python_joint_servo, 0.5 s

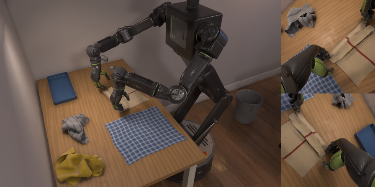R joints 53 32 -54 76 64 -90 10, 490 -194 848, -56 -11 -82, 73 41 -55, 41, tips 15 19 124, 21 75 126, 4 75 125, -13 75 122, -28 77 109. L joints 44 13 -45 83 44 -99 44, 461 41 848, -57 -11 -81, -82 9 56, 41, tips 15 -19 124, 21 -75 125, 4 -75 125, -12 -75 122, -28 -77 109. Torso joints 452. Base. Camera 771 1011 1672, -31 -73 -60, -91 42 -4
right.servo_j([0.929, 0.554, -0.947, 1.325, 1.120, -1.569, 0.172])
right.gripper.move(0.041)
right.move_thumb(0.015, 0.019, 0.124)
right.move_index(0.021, 0.075, 0.126)
right.move_middle(0.004, 0.075, 0.125)
right.move_ring(-0.013, 0.075, 0.122)
right.move_little(-0.028, 0.077, 0.109)
left.servo_j([0.772, 0.226, -0.794, 1.449, 0.766, -1.729, 0.773])
left.gripper.move(0.041)
left.move_thumb(0.015, -0.019, 0.124)
left.move_index(0.021, -0.075, 0.125)
left.move_middle(0.004, -0.075, 0.125)
left.move_ring(-0.012, -0.075, 0.122)
left.move_little(-0.028, -0.077, 0.109)
torso.move(0.452)
base.move(0.000, 0.000, 0.000)

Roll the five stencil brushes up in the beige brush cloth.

right.servo_j([0.924, 0.549, -0.949, 1.311, 1.118, -1.561, 0.164])
right.move_little(-0.027, 0.077, 0.109)
left.servo_j([0.767, 0.225, -0.797, 1.439, 0.760, -1.715, 0.766])
left.move_ring(-0.012, -0.074, 0.122)
